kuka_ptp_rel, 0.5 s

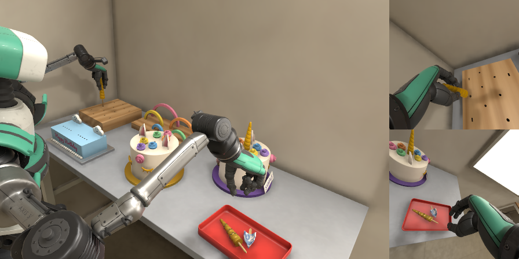R joints 96 69 -65 93 -104 79 -158, 572 -370 1092, 0 0 -100, 100 1 0, 16, tips 15 31 125, 24 62 125, 6 62 126, -10 40 66, -21 39 60. L joints 132 111 -104 103 56 -81 41, 374 651 1019, 2 3 -100, -63 -78 -4, 11, tips 15 -34 125, 24 -59 125, 6 -61 125, -10 -41 60, -22 -41 54. Torso joints 233. Base. Camera 216 -859 1553, 37 81 -46, 92 -39 6

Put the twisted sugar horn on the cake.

R: PTP_REL {A1 0.17, A2 0.00, A3 0.10, A4 -0.02, A5 0.05, A6 0.17, A7 -0.05}
R: GRIP(16.0)
L: PTP_REL {A1 0.56, A2 -0.12, A3 0.24, A4 0.18, A5 0.03, A6 -0.77, A7 -0.11}
L: GRIP(0.0)
L: SET_thumb({thumb_x 0.0, thumb_y -1.0, thumb_z -1.0})
L: SET_index({index_x 0.0, index_y 1.8, index_z -1.6})
L: SET_ring({ring_x 0.1, ring_y -0.8, ring_z -1.4})
L: SET_little({little_x 0.5, little_y -0.6, little_z -1.7})
SET_torso({t1 -1.2})
